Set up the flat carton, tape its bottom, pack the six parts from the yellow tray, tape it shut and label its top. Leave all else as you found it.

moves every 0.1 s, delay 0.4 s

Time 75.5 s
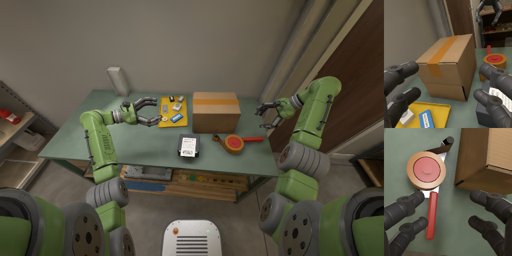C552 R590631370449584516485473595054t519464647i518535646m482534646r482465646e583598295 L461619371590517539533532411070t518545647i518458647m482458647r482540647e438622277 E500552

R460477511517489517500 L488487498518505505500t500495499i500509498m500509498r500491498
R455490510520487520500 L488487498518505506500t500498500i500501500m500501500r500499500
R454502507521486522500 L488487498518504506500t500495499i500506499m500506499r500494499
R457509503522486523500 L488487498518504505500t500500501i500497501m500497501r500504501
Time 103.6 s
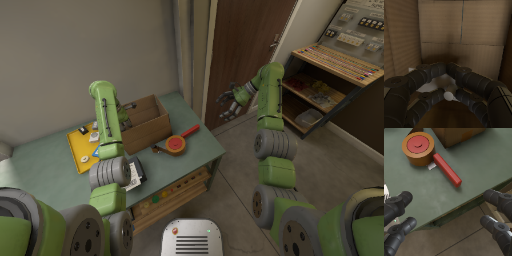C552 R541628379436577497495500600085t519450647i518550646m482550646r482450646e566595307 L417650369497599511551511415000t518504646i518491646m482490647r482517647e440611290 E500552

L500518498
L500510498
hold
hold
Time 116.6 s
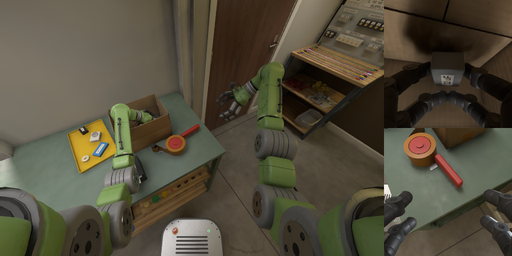C552 R541627380436577497495499600085t519450647i518550646m482550646r482450646e565595309 L450665395545576547429498570028t518521646i518477646m482493641r482507641e441630293 E500552

L502507498t500497499i500503499m500502499r500498499
L501500498t500500499i500499500m500504498r500496498
L501499498t500501500i500499500m500503499r500497499
L502501499t500502500i500499500m500500499r500500499
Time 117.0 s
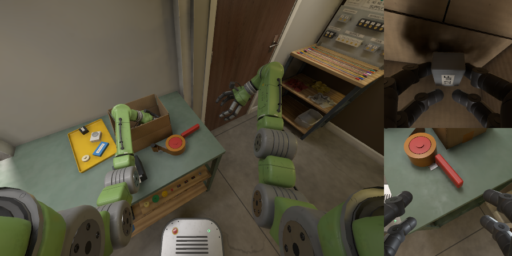C552 R541627381436577497495499600085t519450647i518550646m482550646r482450646e566595310 L450665395545576548428498570030t518522647i518477646m482486644r482514644e442630293 E500552

L500494495t500502500i500498500m500498500r500502500
L496481490497501499500t500504500i500496500m500495501r500505501
L492465488t500506500i500494500m500486503r500514503
L490455487499500500500t500504500i500496500m500485503r500514503
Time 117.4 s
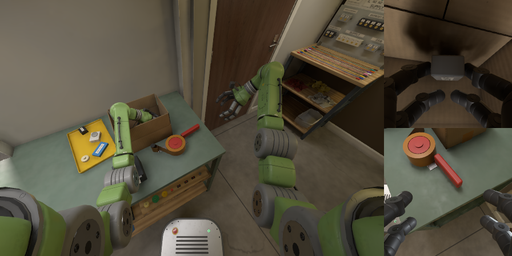C552 R541627380436577497495500600085t519450647i518550646m482550646r482450646e566595308 L450663394545576547428499570033t518524647i518475646m482489643r482511643e442629292 E500552

L489450487i500499500m500488502r500512502
L489448487m500493501r500507501
L489447488m500496501r500504501
L490447489
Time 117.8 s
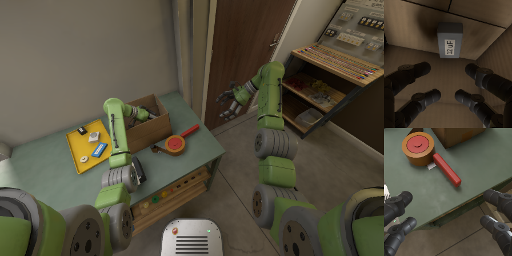C552 R541627379436576497495500600085t519450647i518550646m482550646r482450646e566595307 L448653389546577544429502570043t518529647i518470647m482481644r482520645e441627290 E500552

L490447489
L489449488e490474510
L493465491m500499500
L497485496
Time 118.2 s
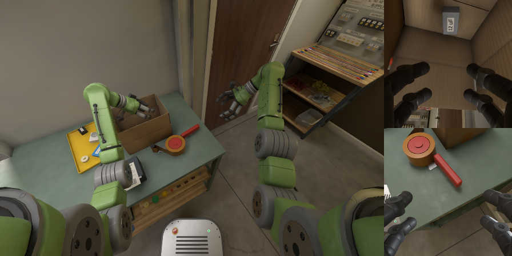C552 R541627379436577497495500600085t519450647i518550646m482550646r482450646e566595307 L444631385545577544428502570044t518530647i518470647m482471646r482529646e438620292 E500552

hold
hold
hold
hold
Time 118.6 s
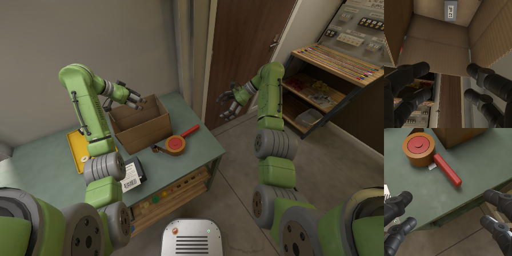C552 R541627379436577497495500600085t519450647i518550646m482550646r482450646e566595307 L440614381545577544429502570044t518530647i518470647m482470646r482530647e434611295 E500552

hold
L500500498
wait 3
L491500495492486496500t500505500i500496500m500496500r500505500
L482501492483471491500t500510500i500490500m500490500r500510500
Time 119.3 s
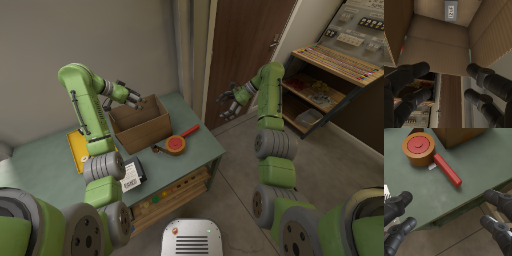C552 R541627379436577497495500600085t519450647i518550646m482550646r482450646e566595307 L440615381546577544429502570044t518530647i518470647m482470646r482530647e434611295 E500552

L479502491480466489500t500515500i500485500m500485500r500515500
L480502491480465489500t500514500i500486500m500486500r500514500
L480502492480465489500
L479501492481465490500
L479501492482464491500i500498500
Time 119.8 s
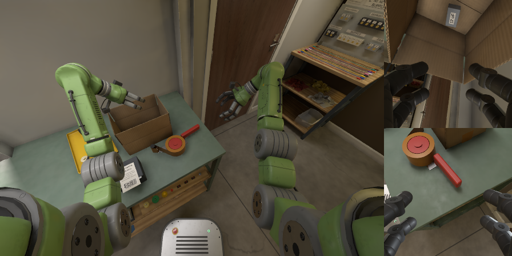C552 R541627379436577497495500600085t519450647i518550646m482550646r482450646e566595307 L436615380542580543416515553052t518534647i518466647m482466647r482534647e434609293 E500552

L480502491484463491500
L480502491485462492500
L479502491485462493500e497490502
L480501492485462493500
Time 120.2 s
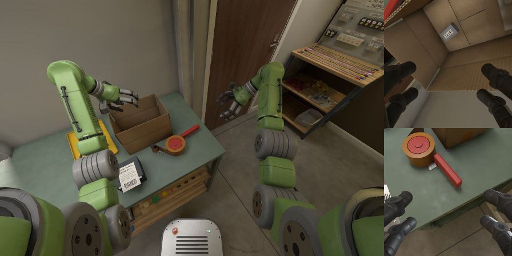C552 R541627379436577497495500600085t519450647i518550646m482550646r482450646e566595307 L427616377533586538407537497079t518548647i518453647m482453647r482547647e433602292 E500552

L480501492487461493500
L480502492489461494500
L480502492489460495500
L480501492490460496500
